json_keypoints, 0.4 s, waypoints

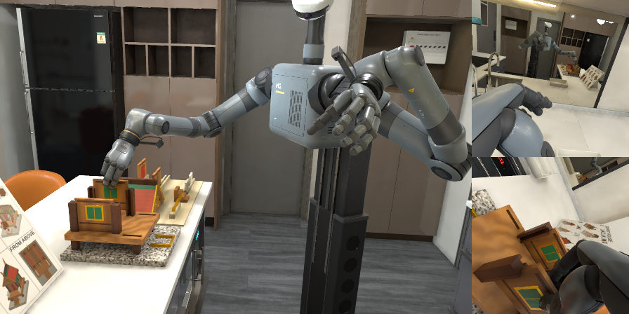R 671 -105 1093, 40 -17 -90, 39 92 0, 1, tips 16 36 123, 24 54 125, 6 54 124, -14 43 56. L 328 492 1362, 75 -3 -66, -15 -98 -13, 96, tips 17 13 122, 29 -106 123, 6 -107 125, -18 -107 121. Base. Camera 733 1045 1493, -37 -89 -27, -93 37 3
{"right": {"points": [623.4, -84.2, 1201.5, 667.1, -114.9, 1093.5, 675.5, -95.1, 1093.4], "thumb": [16.3, 36.0, 122.9], "index": [24.1, 54.2, 124.8], "middle": [5.6, 53.9, 124.2], "ring": [-13.6, 43.0, 55.9]}, "left": {"points": [237.3, 495.9, 1441.1, 319.3, 435.5, 1355.1, 336.5, 549.2, 1369.8], "thumb": [16.8, 12.6, 122.0], "index": [29.1, -106.0, 123.5], "middle": [5.6, -106.9, 124.6], "ring": [-18.0, -107.0, 121.0]}, "base": [0.0, 0.0, 0.000]}

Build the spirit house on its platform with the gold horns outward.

{"right": {"points": [625.2, -85.2, 1174.6, 668.1, -115.2, 1066.2, 676.0, -96.8, 1066.1], "thumb": [22.4, 69.1, 106.8], "index": [22.1, 34.2, 114.8], "middle": [5.6, 37.7, 115.0], "ring": [-13.5, 43.0, 55.8]}, "left": {"points": [239.8, 495.5, 1441.0, 321.6, 435.2, 1354.8, 338.9, 548.9, 1369.5]}}
